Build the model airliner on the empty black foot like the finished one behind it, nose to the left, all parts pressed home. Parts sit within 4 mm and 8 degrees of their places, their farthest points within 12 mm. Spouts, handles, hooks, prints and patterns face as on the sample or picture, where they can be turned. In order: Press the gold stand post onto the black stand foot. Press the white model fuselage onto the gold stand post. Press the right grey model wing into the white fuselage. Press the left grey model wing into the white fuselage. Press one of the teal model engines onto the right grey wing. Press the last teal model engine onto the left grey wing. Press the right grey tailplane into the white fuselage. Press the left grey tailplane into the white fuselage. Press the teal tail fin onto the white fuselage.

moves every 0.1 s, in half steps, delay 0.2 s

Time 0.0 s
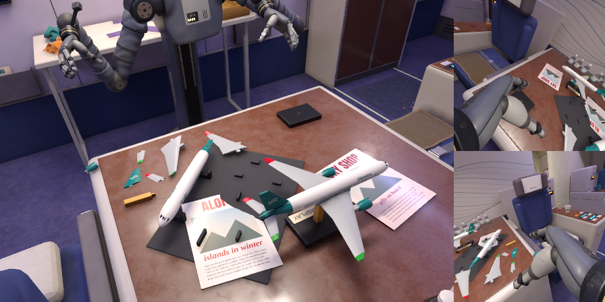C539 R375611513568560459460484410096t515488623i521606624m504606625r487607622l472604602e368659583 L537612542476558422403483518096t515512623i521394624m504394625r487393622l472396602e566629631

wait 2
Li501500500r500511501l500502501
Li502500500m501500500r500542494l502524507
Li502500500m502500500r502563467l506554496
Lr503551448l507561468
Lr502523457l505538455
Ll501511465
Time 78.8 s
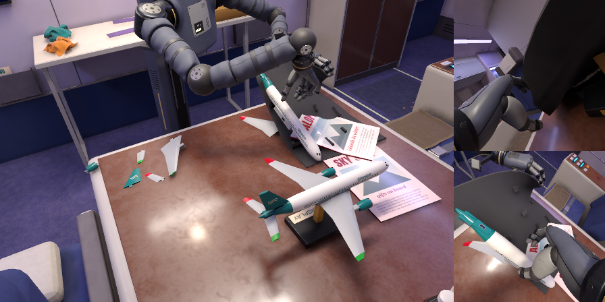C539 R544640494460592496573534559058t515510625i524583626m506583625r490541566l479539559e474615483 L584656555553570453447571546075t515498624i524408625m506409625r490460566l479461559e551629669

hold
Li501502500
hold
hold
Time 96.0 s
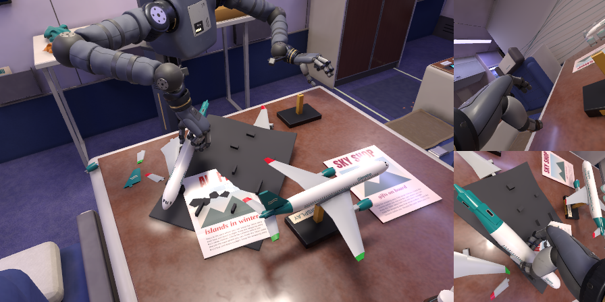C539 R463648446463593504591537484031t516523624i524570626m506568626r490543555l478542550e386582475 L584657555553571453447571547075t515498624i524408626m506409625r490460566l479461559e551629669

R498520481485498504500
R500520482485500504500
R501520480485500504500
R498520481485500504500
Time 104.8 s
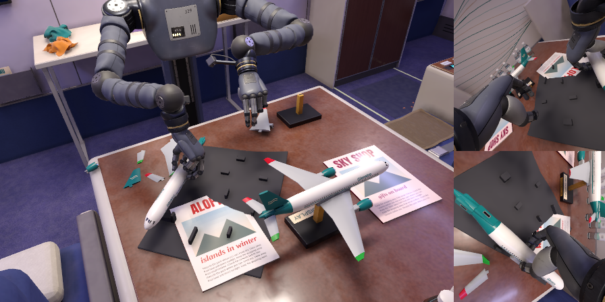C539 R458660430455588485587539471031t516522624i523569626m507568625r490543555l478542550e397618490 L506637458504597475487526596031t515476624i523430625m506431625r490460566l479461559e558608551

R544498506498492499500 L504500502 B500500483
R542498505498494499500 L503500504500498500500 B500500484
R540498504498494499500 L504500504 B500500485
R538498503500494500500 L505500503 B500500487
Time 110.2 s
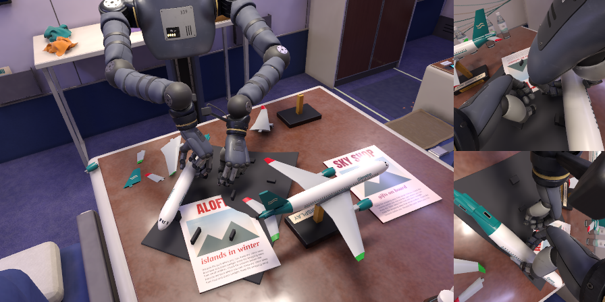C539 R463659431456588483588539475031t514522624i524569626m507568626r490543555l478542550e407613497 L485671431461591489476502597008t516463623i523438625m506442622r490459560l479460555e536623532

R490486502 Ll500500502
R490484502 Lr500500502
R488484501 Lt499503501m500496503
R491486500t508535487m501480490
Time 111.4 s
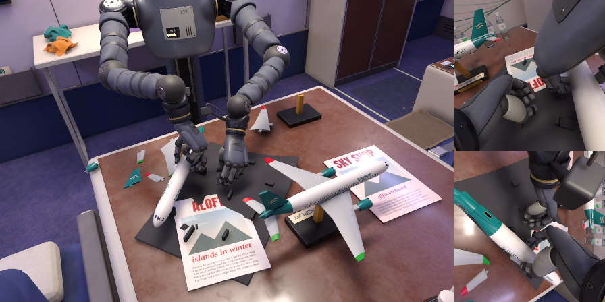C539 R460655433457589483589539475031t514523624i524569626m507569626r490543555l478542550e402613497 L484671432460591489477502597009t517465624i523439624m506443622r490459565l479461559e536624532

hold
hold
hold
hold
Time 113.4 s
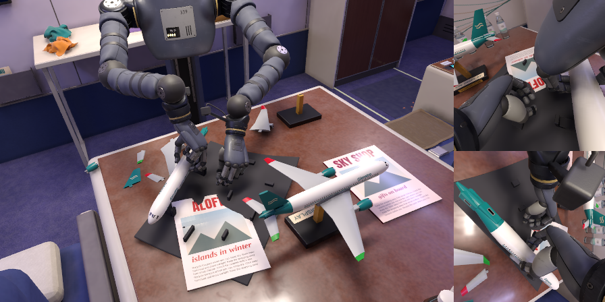C539 R460655433457589483589538475031t517523624i524569626m505568625r490543555l478542550e402613497 L484671432460591489477502597009t517465624i523439624m506443622r490459565l479461559e536624532

R496496498
R494496499t502535488
R491496500
R491494500
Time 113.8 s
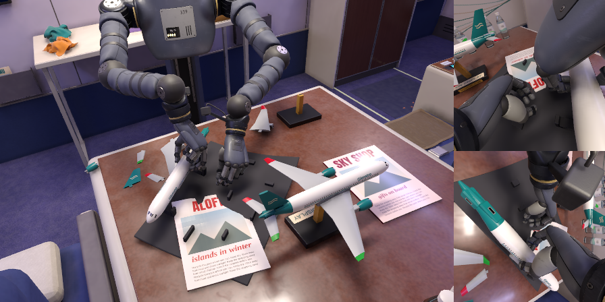C539 R460654433457589483589538475031t518523624i524569626m507567625r490543555l478542550e401613496 L484671432460591489477502597009t517465624i523439624m506443622r490459565l479461559e536624532

R493496501
R496500500t503537487m498482492
hold
hold
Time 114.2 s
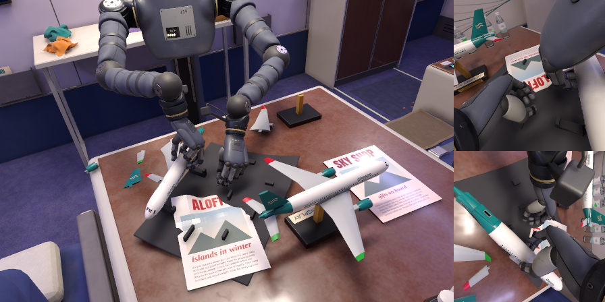C539 R458653433457588483589538474031t517522625i524568626m507567624r490543555l478542550e399613496 L484671432460591489477502597010t517465624i523439625m506443622r490459565l479461559e536624532

Rt503537486m500484492
hold
hold
hold
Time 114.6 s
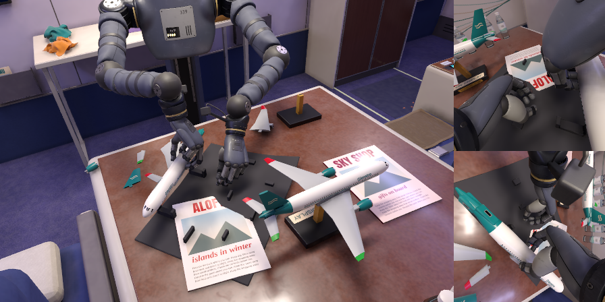C539 R457653433457588483589539474031t517522625i523568626m505566624r490543555l478542550e399613496 L484671432460591489477502597010t517465624i523438625m506443622r490459565l479461559e536624532

R501502498
R502504496
Rt502537486
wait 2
R501494498t501534488i498481494m500484493
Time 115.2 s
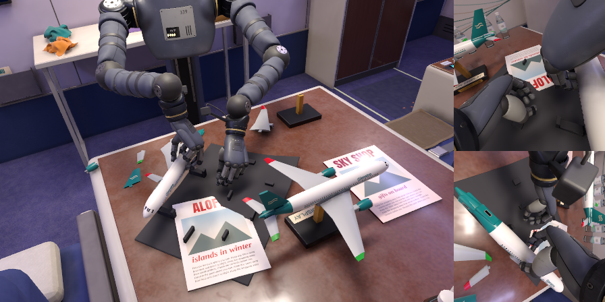C539 R458653433457588483589539475031t517522625i523568626m505566624r490543555l478542550e399614496 L484671432460591489477502597010t517465624i523438625m506443622r490459565l479461559e536624532

R501484498t501533489m500485494
R501472498t501532490i499482495m500486494
R501466498t502531490i499483495
R501462498t502530490
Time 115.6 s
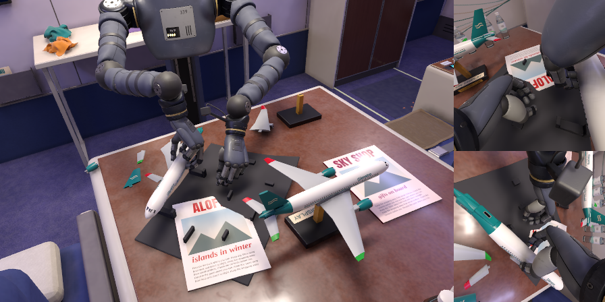C539 R458652433457588483589539475031t515522625i523568626m505567624r490543555l478542550e399613496 L484671432460591489477502597010t517465624i523438625m506443622r490459565l479461559e536624532

R501462498
R501470498t503530491i498484496m500486494
R501478498
R501490498t504530491
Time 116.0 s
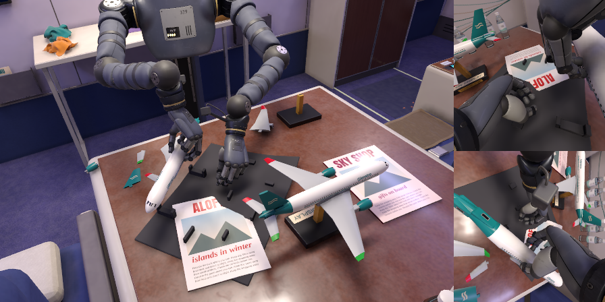C539 R457644433457588483589539474031t514521625i525568626m505567625r490543555l478542550e400609495 L484671432460591489477502597010t517465624i523438625m506443622r490459565l479461559e536624532

Ri498485495
hold
hold
L504516504
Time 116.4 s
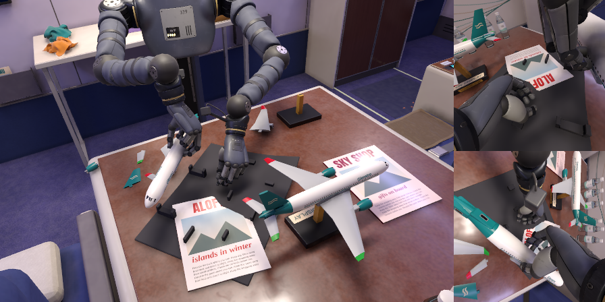C539 R457641433457588483589539475031t514521625i525568626m506567625r490543555l478542550e400608495 L484671432460591489477502597010t517465624i523438625m506443622r490459565l479461559e536624532

L503510504503500499500
L504504502
L502498501
L502490501500500500500
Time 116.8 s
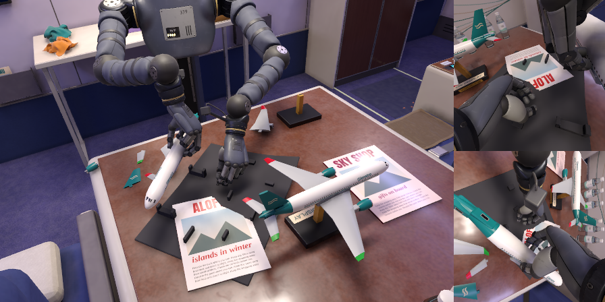C539 R457641433457588483589539475031t514521625i525567626m506567625r490543555l478542550e400608495 L484671432460591489477502597010t516465624i523438625m506442623r490459565l479461559e536624532

L502482501
L502472501
Rt505530490 L502462501t500503500i500498500m500495501r500501501l500500501e510478494
L501454503
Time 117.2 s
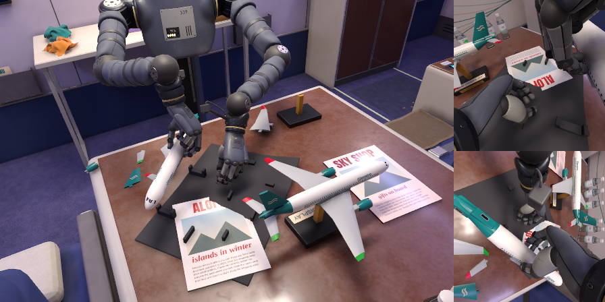C539 R458641433456588483589539475031t514521625i525567626m506567625r490543555l478542550e400608495 L484668432460591489477501597014t515468624i523438625m506440624r490459565l479461559e537623532

L504452502503500499500
L501462503
L502472501
hold
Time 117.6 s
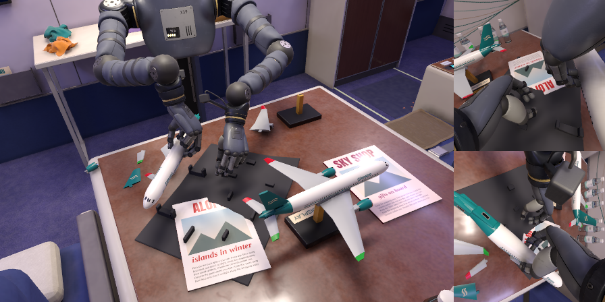C539 R458641433456588483589539475031t515521625i525568626m506567625r490543555l478542550e400608495 L484660432460591490476501597020t515470624i523436625m506435625r490460566l479461559e539618531

L502494501
hold
hold
hold
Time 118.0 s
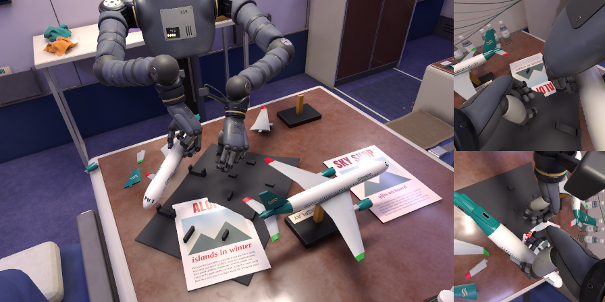C539 R458641433456588483589539475031t515521624i525568626m506567625r490543555l478542550e400608495 L484656432460591490476500597020t515470624i523436625m506435625r490460566l479461559e539617531

hold
L497500501
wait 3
Rt504530491i497484495m500487494 L513502504501500498500t500505500i500495500m500495500
L528502512499498497500
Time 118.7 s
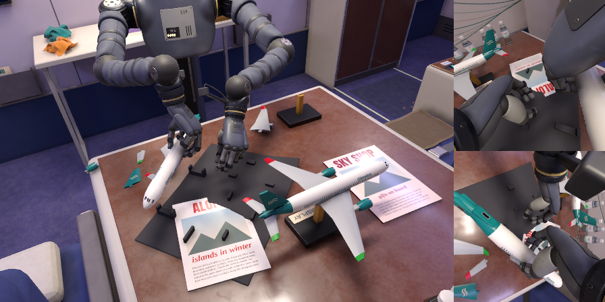C539 R458641433456588483589539475031t515521624i525568626m506567625r490543555l478542550e400608495 L484656432460591490476500597020t515470624i523436625m506435625r490460566l479461559e539617531

L552504521498494495500
L573506529499492493500
L590508535500492491500e559494543
L597508539499490488500e562490546
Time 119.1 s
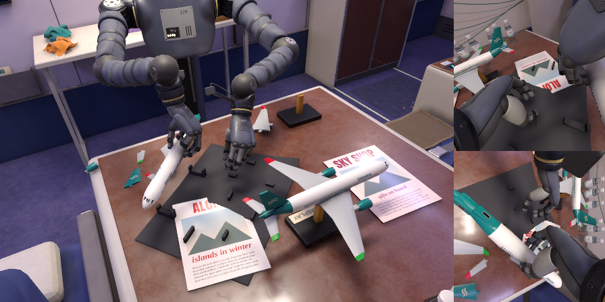C539 R458641433457588483589539475031t516521625i524568626m507567625r490543555l478542550e400608495 L492657435464592489474502596029t515475624i523431625m506430625r490460566l479461559e543617533

L599508538500490487500
L599508538502490487500
L601508535502490487500
L601510530502488487500
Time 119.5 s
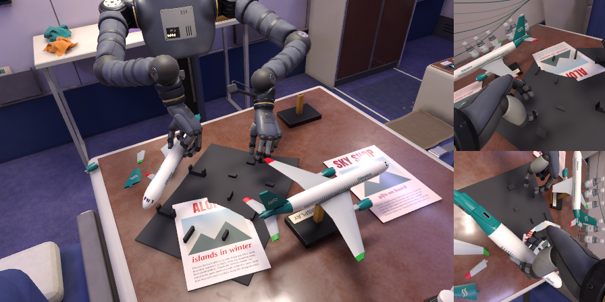C539 R458641433456588483589539475031t516521625i524568626m507567625r490543555l478542550e400608495 L513659444473595486467504594030t515475624i523431625m506430625r490460566l479461559e556616544

L602508524502488487500e535488542
L604510520502490487500e531484536
L606510512502490487500e524484528
L604508507502488487500
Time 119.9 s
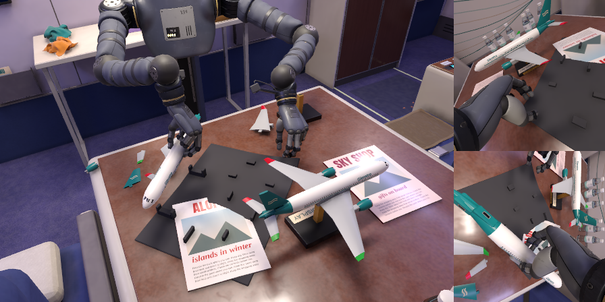C539 R458641433456588483589539475031t516521625i524568626m507567625r490543555l478542550e400608495 L535661450483597485460507591030t515475624i523431625m506430625r490460566l479461559e564614553

L604508502504490488500
L606508499504490488500
L607506495504490488500
L607506495504490488500
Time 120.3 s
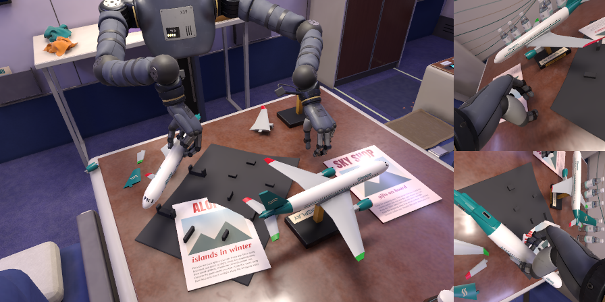C539 R458641433456588483589539475031t516521625i524568626m507567625r490543555l478542550e400608495 L558663451492599487454508588030t515475624i523431625m506430625r490460566l479461559e568612558

L605508496503490490500
L605508496503490490500e495490488
L596508496503492490500
L581510498502494492500
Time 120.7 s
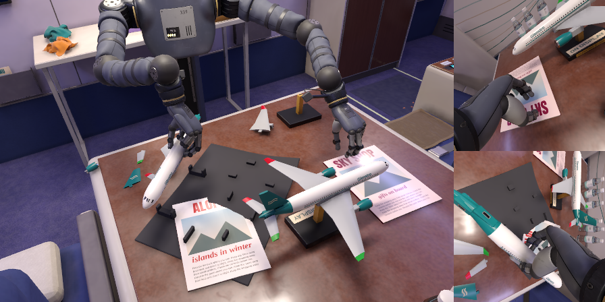C539 R458641433456588483589539475031t516521625i524568626m507567625r490543555l478542550e400608495 L582665451500599489448510585030t515475624i523431625m506430625r490460566l479461559e568611558

L555518501503496495500
L533520501502496496500
L513522500
L504524500
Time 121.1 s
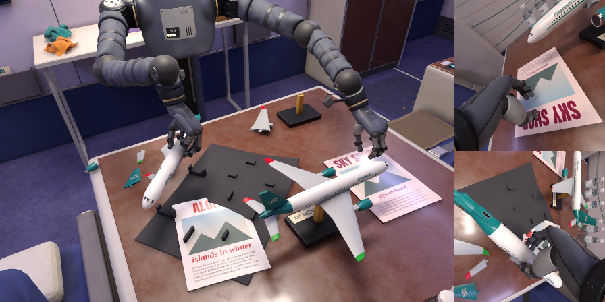C539 R458641433456588483589539475031t516521625i524568626m507567625r490543555l478542550e400608495 L597668450505599491445510583030t515475624i523431625m506430625r490460566l479461559e566610554

L500524500
L500522500
L500516500
L498510499
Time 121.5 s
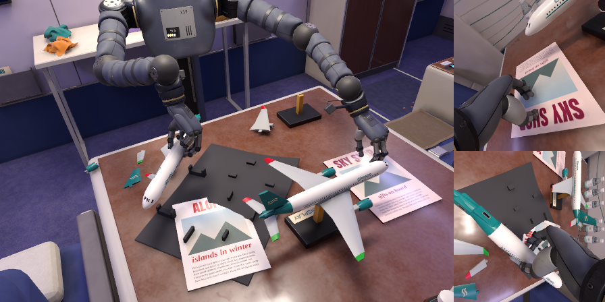C539 R458641433456588483589539475031t516521625i524568626m507567625r490543555l478542550e400608495 L598673450506599491444510582030t515475624i523431625m506430625r490460566l479461559e564612552

hold
hold
hold
L496508498500498500500t501501501
L493508496500496500500
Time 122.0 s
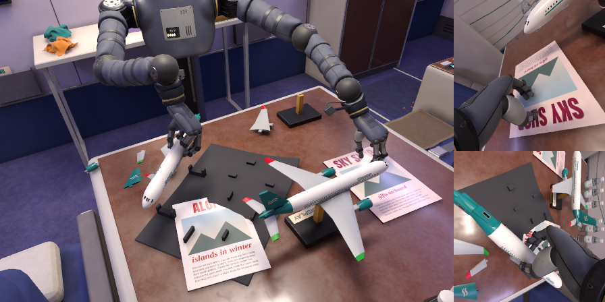C539 R457641433457588483589539475031t516521625i524568626m507567625r490543555l478542550e400608495 L598673450506599491444510582030t514475624i523431625m506430625r490460566l479461559e564613551

L486508493500492500500
L478508489500490500500t503502500
L474508485500486500500t504502500
L474506485500484500500t505503501
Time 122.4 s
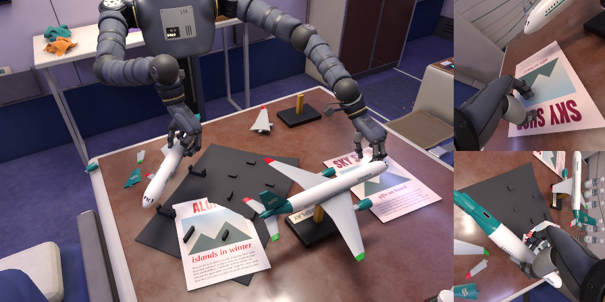C539 R458641433457588483589539475031t516521625i524568626m507567625r490543555l478542550e400608495 L597673450506599492441510580029t512474624i523431625m506430625r490460566l479461559e563613551

L472506484500484500500t505503501
L474504485500484500500
L474504485500486500500t504503501
L478504487498488499500
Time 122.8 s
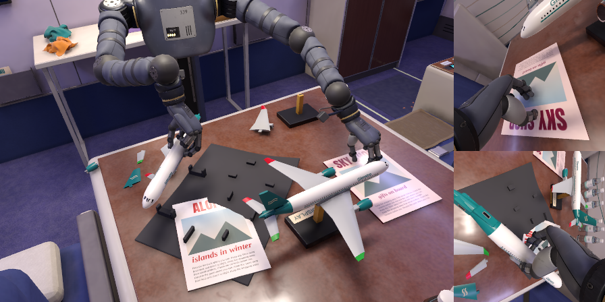C539 R458641433456588483589539475031t516521625i524568626m507567625r490543555l478542550e400608495 L592673447507599492433510573029t515475624i523431625m506430625r490460566l479461559e560614547

L482504491498490499500t502503501
L486504493500494500500
Rt505530491m499487495
L493504496500498500500t504504500
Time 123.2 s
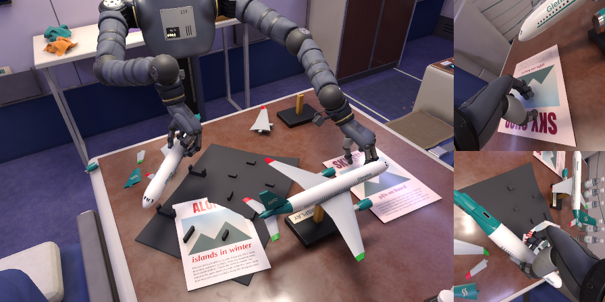C539 R458641433456588483589539475031t516521625i524568626m507567625r490543555l478542550e400608495 L589673445508599492427511567029t514475625i523431625m506430625r490460566l479461559e557614544

hold
hold
Lt504503500
L496504500
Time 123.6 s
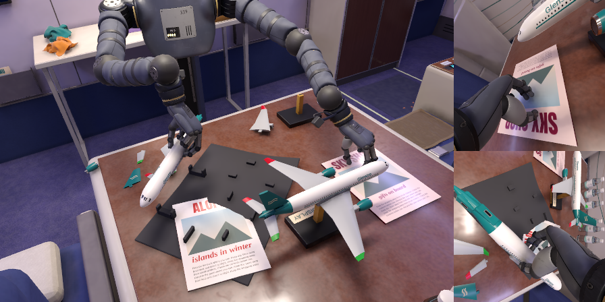C539 R458641433456588483589539475031t517521625i524568626m506567625r490543555l478542550e400608495 L588673444508599493426511567030t515476624i523431625m506430625r490460566l479461559e556614543

L496506500
L496508498t504503501
L494510495500502500500
Rt502530490m499488495 L489512490500504500500
L485514486500504500500t505503501
L482514482500504500500
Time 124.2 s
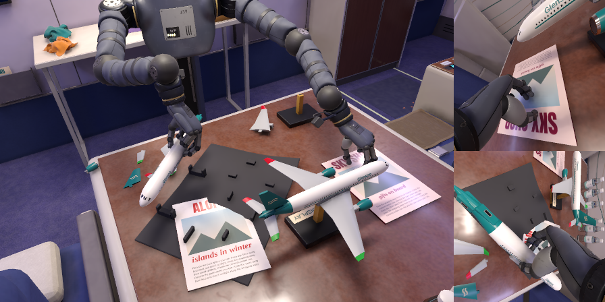C539 R457641433457588483589539475031t517521625i524568626m506567625r490543555l478542550e400608495 L588674444508599493427511567030t514476624i523431625m506430625r490460566l479461559e556614543

L481514479500506500500t509503502
L478514478499506502500t511502502
L475514474497506501500t514501502
R500502496 L475514474497506501500t516501501
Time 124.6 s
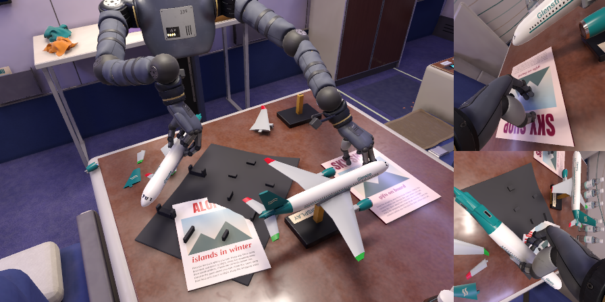C539 R458641433457588483589539475031t516521624i524568626m506567625r490543555l478542550e400608495 L586673442508599494429510570032t508477624i523431625m506430625r490460566l479461559e554614541

L479514479t518500501
L482516482497502501500t519499500
L484516488497502501500t519498500
L490516493t519497499
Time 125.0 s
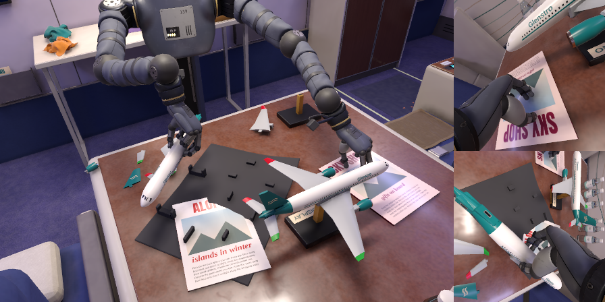C539 R457641433457588483589539475031t516521624i524568626m506567625r490543555l478542550e400608495 L584673438508599493432510572033t509479625i523431625m506430625r490460566l479461559e551614538

R504502497 Lt517497499
hold
R502500496 L490514493t514496499
R499488497 L492512494t512496500
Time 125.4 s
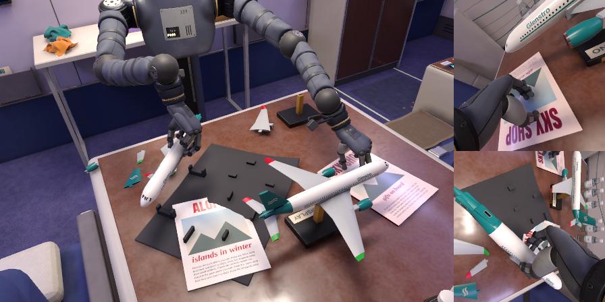C539 R458641433457588483589539475031t516521624i524568626m506567625r490543555l478542550e400608495 L583673438507599493433510573032t517478624i523431625m506430625r490460566l479461559e550614538

R499476497 L494508495t510496500
R502480496 L495500497t508497500
L497492501500500500500t506497500e511490505
R500500500 L501480507t503499500
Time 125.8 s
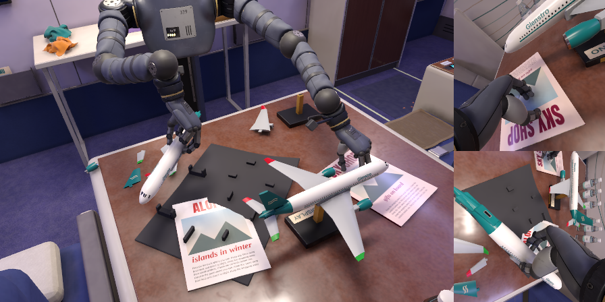C539 R457638433457588483589538474031t516521624i524568626m506567625r490543555l478542550e400606494 L583673438507599493433510573030t523475625i523431625m506430625r490460566l479461559e551614538

L501466512t495501500
Rt502530491 L500462518t490502500
R502498501 L502462519t489502500
L502472514
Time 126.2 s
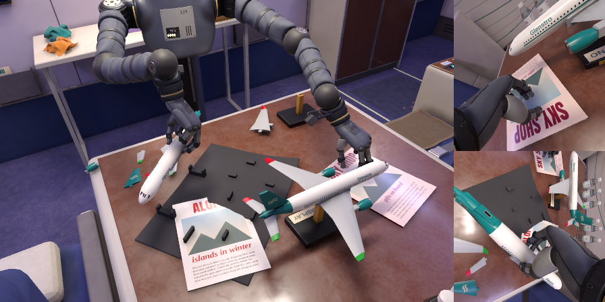C539 R457637433456588483589539474031t516521624i524568626m506567625r490543555l478542550e400606494 L582669439507599493433510573028t524474624i523431625m506430625r490460566l479461559e554612540

R500500500 L498480508
L497490505501500498500
hold
hold
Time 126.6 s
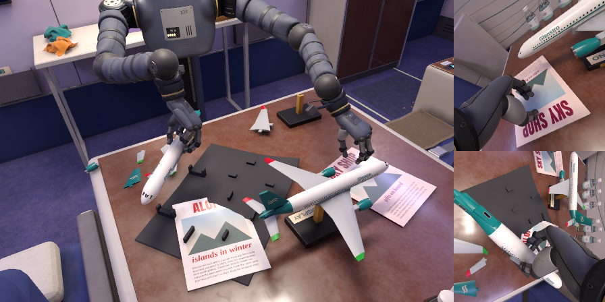C539 R458638433456588483589539475031t515521624i524568626m506567625r490543555l478542550e400606494 L583663442507599493433510573030t515475624i523431625m506430625r490460566l479461559e559610544

hold
hold
R499498502
R498496504
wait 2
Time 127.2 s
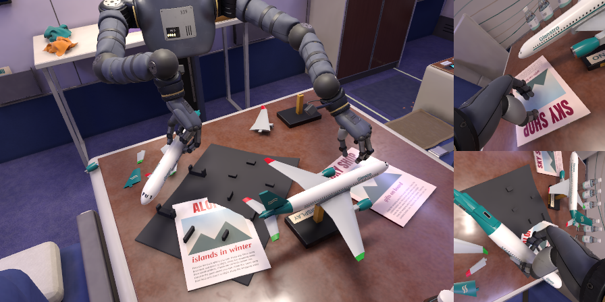C539 R458638433456588483589539475031t515521624i524568626m506567625r490543555l478542550e400606494 L583663442508599493433511573030t515475624i523431625m506430625r490460566l479461559e559610544

hold
B500500502
B500500508
B500500518
B500500529
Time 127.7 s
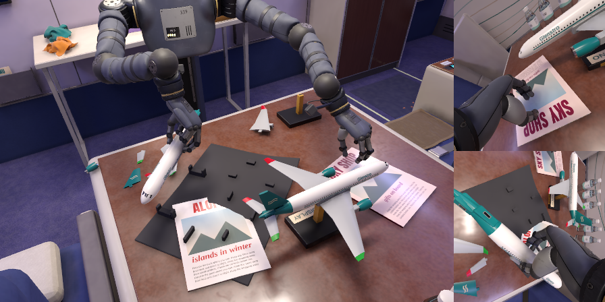C539 R458637433457588483589539475031t515521624i524568626m506567625r490543555l478542550e400606494 L583663442508599493432511573030t515475624i523431625m506430625r490460566l479461559e559610544

R504498502 L504500502 B500500539
R504498502 B500500547
R504498502499500502500 L503500504 B500500555
B500500562
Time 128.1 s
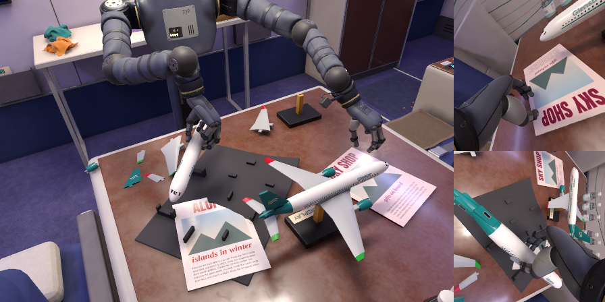C539 R474637435458588479591539483031t515521624i524568626m506567625r490543555l478542550e409606491 L598663456509599494426511566030t515475624i523431625m506430625r490460566l479461559e563610554

B500500568
L501500503 B500500573
R501498503 B500500577
L501498503500498500500 B500500580
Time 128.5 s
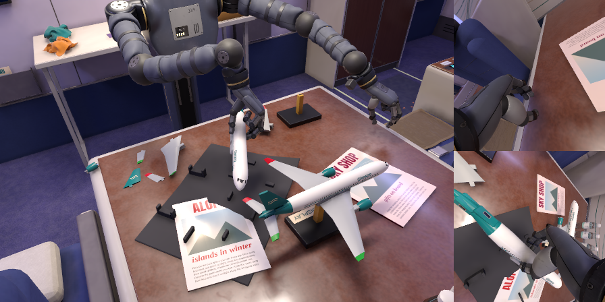C539 R505637445463588471592539501031t515521624i524568626m506567625r490543555l478542550e430606488 L623664489510599495415511551030t515475624i523431625m506430625r490460566l479461559e570610577

B500500582
B500500582
R500498500 B500500582
B500500580
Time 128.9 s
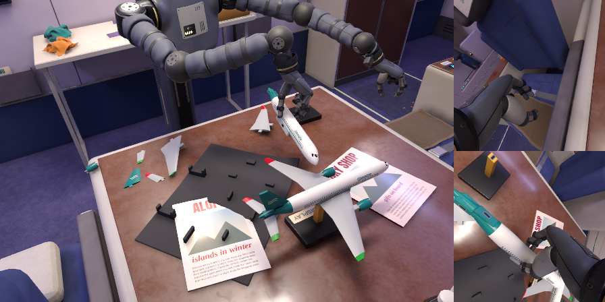C539 R541637465470588463589539522031t515521624i524568626m506567625r490543555l478542550e457606488 L645663536510599498405510529030t515475624i523431625m506430625r490460566l479461559e573610608

B500500577
B500500572
B500500567
B500500561
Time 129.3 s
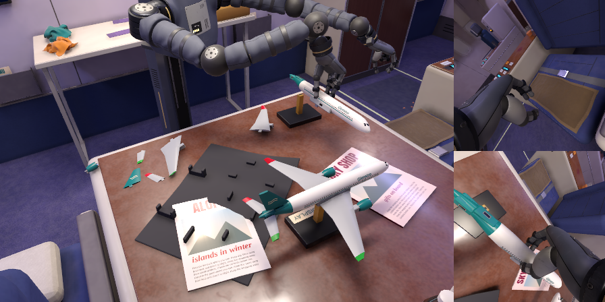C539 R571637492480588457581539543031t515521624i524568626m506567625r490543555l478542550e484605496 L655663585510599500401510506030t515475624i523431625m506430625r490460566l479461559e568610639

L499498497 B500500554
R496498498 B500500546
L499498497 B500500537
R497500496 L499498497 B500500528
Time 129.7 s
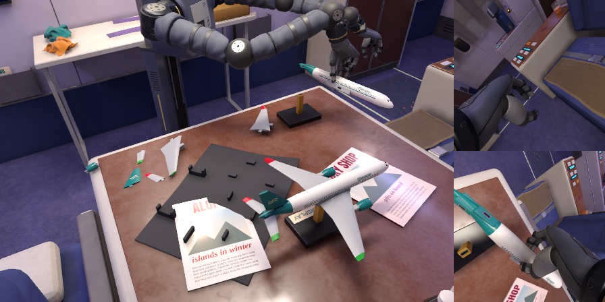C539 R588637517488588454573539556031t515521624i524568626m506567625r490543555l478542550e503605505 L655663623510599502401510488030t515475624i523431625m506430625r490460566l479461559e559610662

L500500496500502500500 B500500518
R499500497 L500500496 B500500508
hold
R499498497
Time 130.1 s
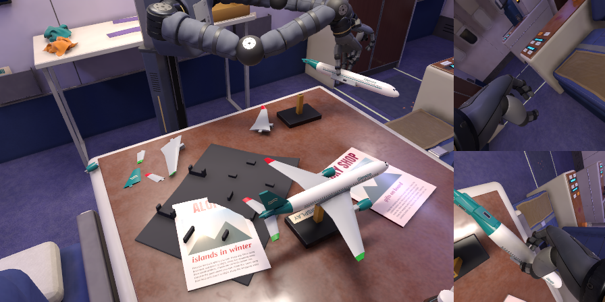C539 R594637527491588453568539561031t515521624i524568626m506567625r490543555l478542550e512606511 L653663638510599503402510481030t515475624i523431625m506430625r490460566l479461559e554610672

R498498499 L498498499
hold
hold
hold
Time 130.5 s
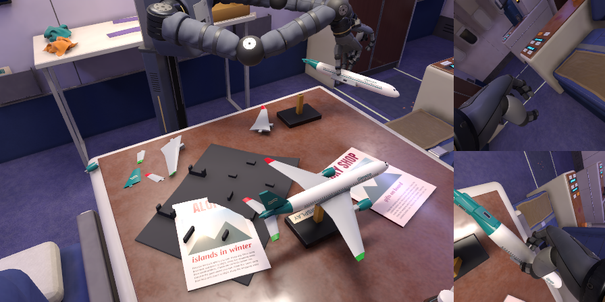C539 R594637527491588453568539562031t515521624i524568626m506567625r490543555l478542550e512606511 L653663638510599503402510482030t515475624i523431625m506430625r490460566l479461559e553610672

R494498499503496499500 L490498488499504497500t500503500i500497500m500498500
R487498498503490499500 L478498476498508495500t500511500i500489500m500489500
R478498496505482498500 L461496458496512489500t500519500i500481500m500481500
R469498496510474498500 L446492442496518485500t500519500i500482500m500482500
R462498495513468497500 L433494429495522484500
